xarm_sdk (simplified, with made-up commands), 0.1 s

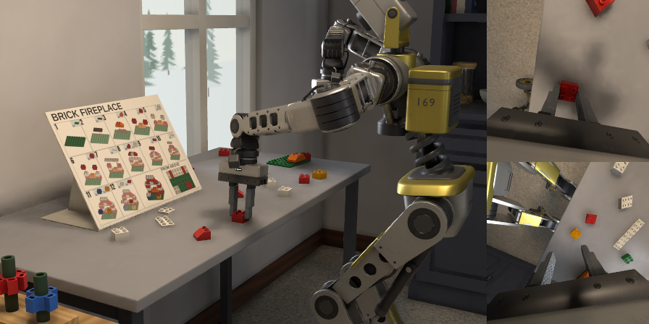R 240 -50 182, 0 0 -100, 75 66 0, 50. L 277 440 21, 0 12 -99, 100 -1 0, 31. Base. Camera -439 1731 479, 47 -86 -22, -88 -48 0
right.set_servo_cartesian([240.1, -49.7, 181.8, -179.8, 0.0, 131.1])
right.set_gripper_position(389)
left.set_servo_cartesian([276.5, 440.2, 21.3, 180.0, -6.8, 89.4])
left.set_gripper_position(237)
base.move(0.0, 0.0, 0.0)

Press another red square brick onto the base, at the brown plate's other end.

left.set_servo_cartesian([276.2, 440.2, 21.3, 180.0, -6.7, 89.4])
left.set_gripper_position(0)
base.move(0.1, 0.0, 0.0)
